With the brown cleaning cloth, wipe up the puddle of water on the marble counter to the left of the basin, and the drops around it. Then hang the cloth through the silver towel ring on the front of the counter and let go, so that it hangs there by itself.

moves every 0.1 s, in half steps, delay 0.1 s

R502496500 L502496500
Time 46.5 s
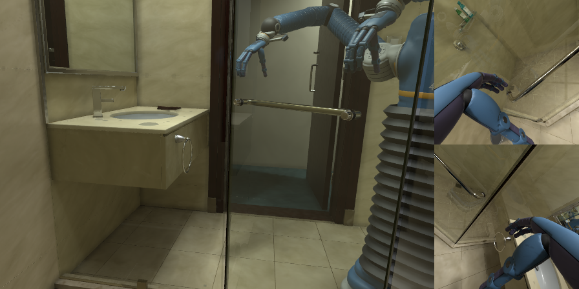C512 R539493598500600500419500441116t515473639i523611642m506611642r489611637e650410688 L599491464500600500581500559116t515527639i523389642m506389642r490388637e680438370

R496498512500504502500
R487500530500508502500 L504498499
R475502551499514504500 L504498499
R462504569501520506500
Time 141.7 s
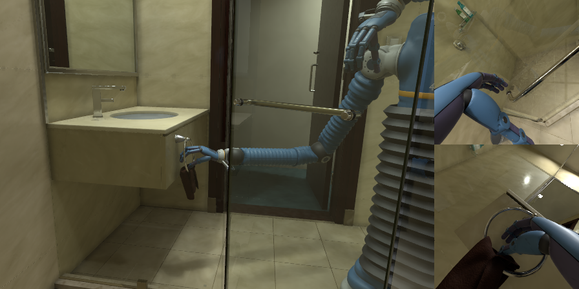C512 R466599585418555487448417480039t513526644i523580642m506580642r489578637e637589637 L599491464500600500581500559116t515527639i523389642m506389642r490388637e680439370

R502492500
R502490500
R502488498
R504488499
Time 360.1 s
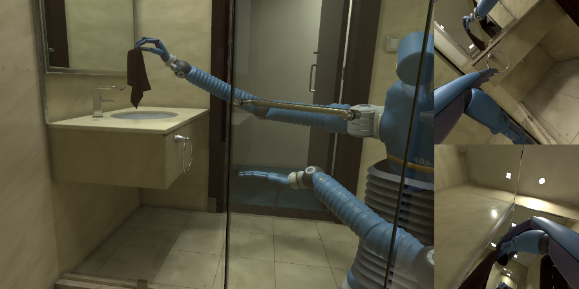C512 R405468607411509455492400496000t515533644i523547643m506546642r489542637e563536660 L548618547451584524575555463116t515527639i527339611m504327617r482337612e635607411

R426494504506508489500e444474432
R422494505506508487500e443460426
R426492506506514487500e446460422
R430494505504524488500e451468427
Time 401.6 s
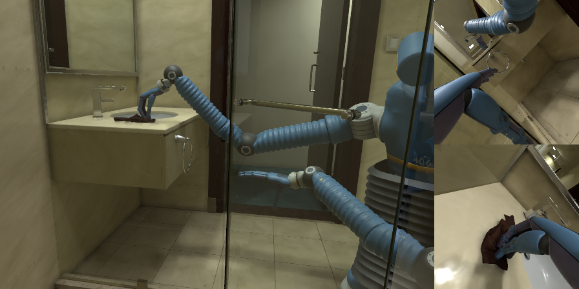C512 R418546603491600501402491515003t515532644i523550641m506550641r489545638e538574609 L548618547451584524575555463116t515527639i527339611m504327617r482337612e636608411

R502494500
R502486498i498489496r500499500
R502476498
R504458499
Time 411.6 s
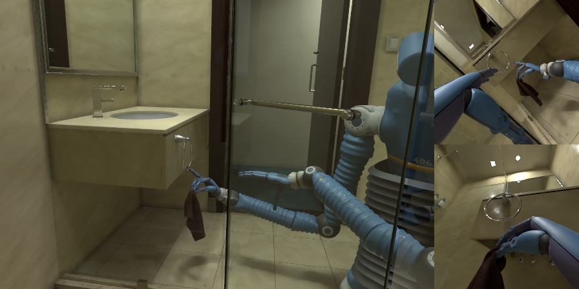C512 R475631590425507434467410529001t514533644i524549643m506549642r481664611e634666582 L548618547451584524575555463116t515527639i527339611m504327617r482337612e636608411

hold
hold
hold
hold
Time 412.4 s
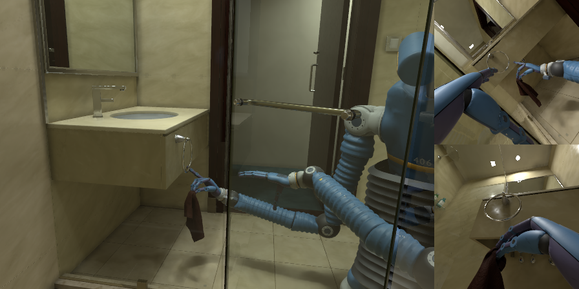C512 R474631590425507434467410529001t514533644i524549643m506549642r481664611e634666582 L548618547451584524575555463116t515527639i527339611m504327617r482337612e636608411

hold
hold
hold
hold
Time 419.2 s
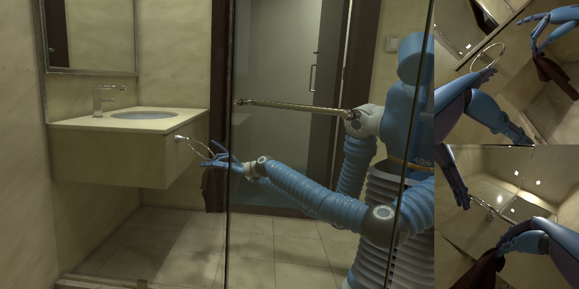C512 R496602619405519475482402495001t515533644i524549643m506549642r481662613e655663605 L507614566451584525575554462116t515527639i526339611m504327617r482337612e615593439

R493386507497500508500 Li501503504
R494384501497500508500 Li501504505
R494384501499500508500e470458592 Li502502503
R494382501499500508500e472446607 Li501499499
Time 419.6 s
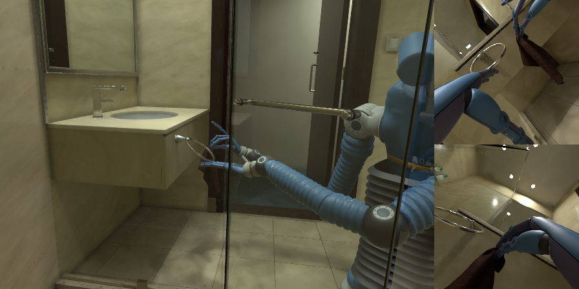C512 R494578620404514474487401496001t515533644i524549643m506549642r481662613e649656624 L507614566452584525575554462116t515527639i528342615m504327617r482337612e615593439

R493386503499500508500e473436611 Li500498497m500501500
R496408501499502506500e481438600 Li499498497m500501501
R498430500499502504500 Li499498497
R498440500499500504500e491440576 Li499496496m500499500
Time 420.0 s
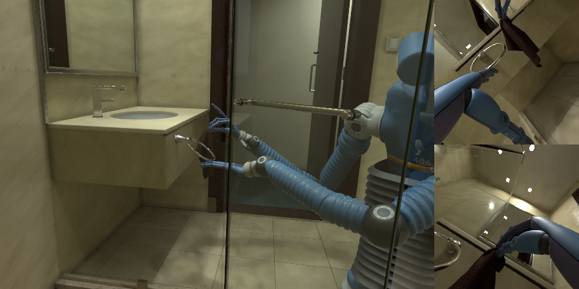C512 R492560621404510475490401497001t515533644i524549643m506549642r481662613e647644644 L507614566452584525575554462116t515527639i527341612m504328618r482337612e615593439

R498436498499500506500e471474526 Li499496495
R498426498e441524462 Li499496496
R496418497497502506500e421538438 Li500499498
R494406499499500506500e415518451 Li501502502
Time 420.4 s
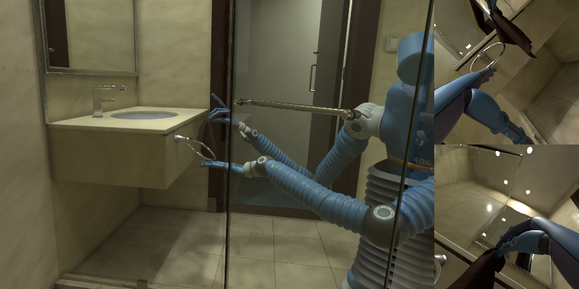C512 R491547621404507474493400498001t515533644i524549643m506549642r481662613e640639650 L506615566452584525575554462116t515527639i526336607m504327618r482337612e615593439

R494396497499500508500e404506456 L502492500i502504505
R491388490499500508500 Li502506506
R486394473499500508500 L502498498i502506506
R484402453496500510500 Li501504503
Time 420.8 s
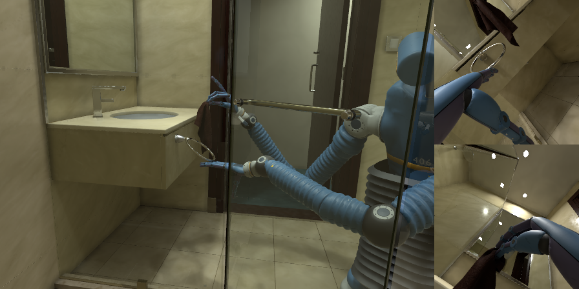C512 R489525619403502474498400499001t515533644i524549643m506549642r481662613e619641639 L506614566452584525575554462116t515527639i528342614m504327618r482337612e615593439

R479424430496500512500 Li499498498
R478444415498500512500 Li498493493
R478460413498500510500 Li496493492
R481470420497500508500e446508412 Li496493491
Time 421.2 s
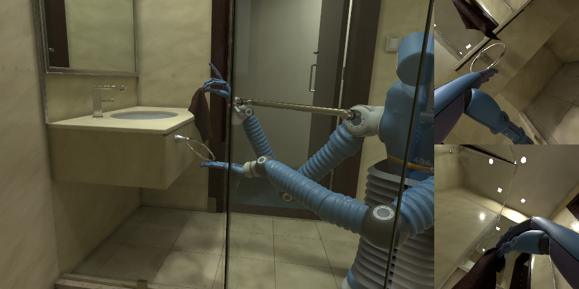C512 R483511604403495474505400501000t515533644i524549643m506549642r481662613e597640624 L506614566452584525575554462116t515527639i527340612m504327618r482337612e615593439

R485478433497500506500e460508424 L502494500i497494493
R488482447499500506500e474504449 Li500499499
R491486466 Li504504506e497498504
R497488481499500504500 Li507510512
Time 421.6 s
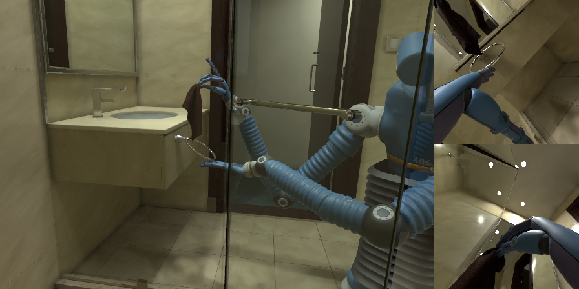C512 R480507591404491475509400502000t515533644i524549643m506549642r481662613e586641608 L507614566452584525575554462116t515527639i524335607m504327618r482337612e615593439

R501492492 Li508511512
Li506507507
Li501500499m500500499
R502494498 Li496495494m500497495
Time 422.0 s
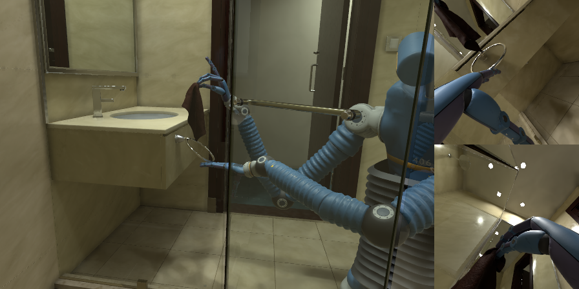C512 R479506590404489475510401503000t515533644i524549643m506549642r481662613e585641605 L506614566452584525575554462116t515527639i533346619m504328618r482337612e615593439

Li495494493m500495492
Li496495495m500496494
R504496501 Lm501499499
R504496499 Lm501504505
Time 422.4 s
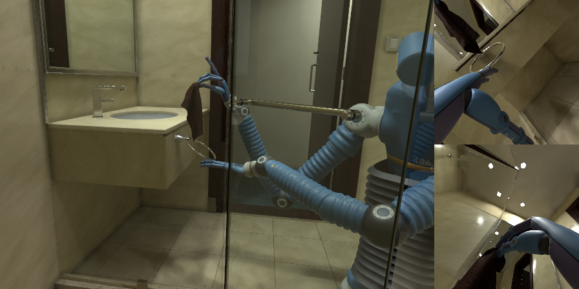C512 R479506589404489475510401503000t515533644i524549643m506549642r481662613e584641605 L506614566452584525575554462116t515527639i528339611m504324612r482337612e615593439

Lm501505508
Lm501505507
Lm500504505
Lm499500500
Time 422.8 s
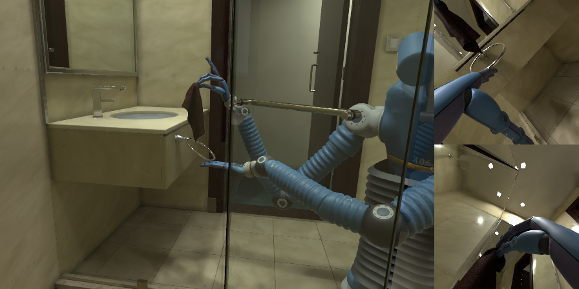C512 R479507589404489475510401503000t515533644i524549643m506549642r481662613e585641605 L507614566452584525575554462116t515527639i527339611m505330621r482337612e615593439

L502494500m499498497
hold
Li500500499m500499498
hold
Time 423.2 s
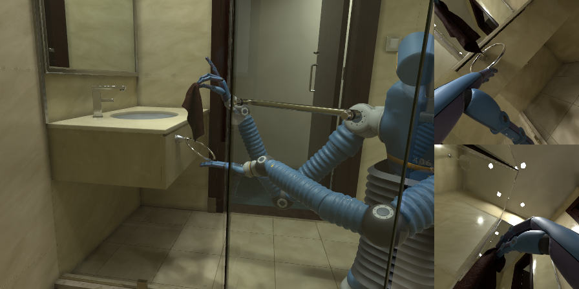C512 R479506589404489475510401503000t515533644i524549643m506549642r481662613e585641605 L507614566452584525575554462116t515527639i527339611m504329618r482337612e615593439

hold
Li500499498
Li500498498
Li500500501
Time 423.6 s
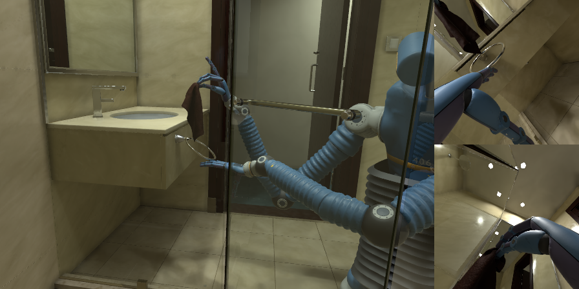C512 R479506589404489475510401503000t515533644i524549643m506549642r481662613e585641605 L507614566451584525575554462116t515527639i527339610m504328618r482337612e615593439

Li499503505
Rr502495505 Li499505507
Rr504493507 Li500503504
Rr505493507 Li500499499m500499500
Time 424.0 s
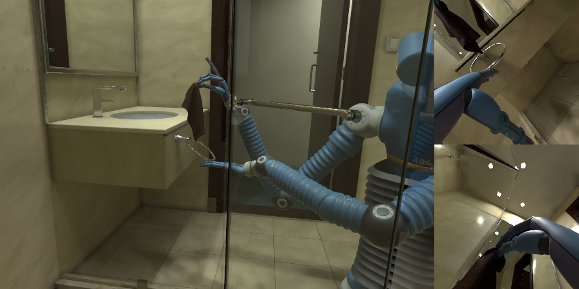C512 R479507589404489475510401503000t515533644i524549643m506549642r483658617e585641605 L507614566452584525575554462116t515527639i526343616m504328618r482337612e615593439

Rr504493507 Li501497496
Rr501492506 Lm500499500
Rr498492506 Li501497495
Rr498492506 Li501496494m500498497
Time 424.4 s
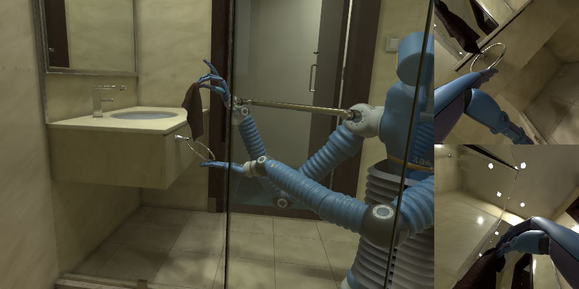C512 R479507589404489475510401503000t515533644i524549643m506549642r486648625e585641605 L507614566452584525575554462116t515527639i527340612m504328618r482337612e615593439

Rr499492506 Li500496493m500496495
Rr500492505 Li500497495
Rr501492505 Li499499499
Rr501491505 Li499505507m500500499
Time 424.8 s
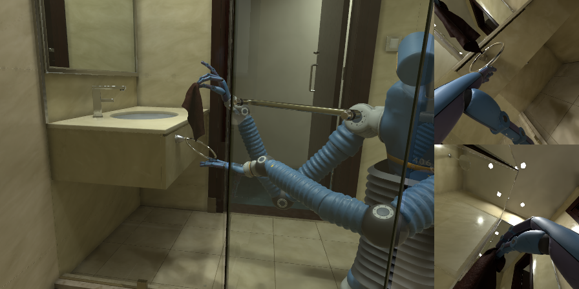C512 R479506589404489475510401503000t515533644i524549643m506549642r485638632e585641605 L507614566451584525575554462116t515527639i527337606m504324614r482337612e615593439

Rr501491505 Li499505507
Rr501491504 Li500505507m500502502
Rr501491504 Li501505507m500502503
Rr500491504 Li501500500m500504505
